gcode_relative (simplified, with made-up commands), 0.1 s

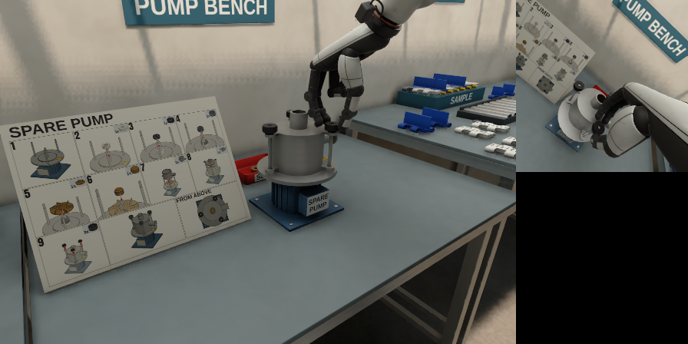R 563 73 233, -1 -1 -100, 99 -16 -1, 34, tips 21 39 177, 34 94 178, 9 94 178, -14 57 93, -30 56 84. Base. Camera 215 708 426, 61 -68 -41, -75 -66 -1

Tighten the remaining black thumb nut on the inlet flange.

G91 G1 X-2.6 Y0.5 Z13.4 A0.0 B0.0 C-0.3 S34.7
M100 (thumb) -0.1 -2.1 0.0
M100 (index) 0.0 2.0 0.0
M100 (middle) 0.2 2.4 0.3
M100 (little) -0.4 -1.0 0.6
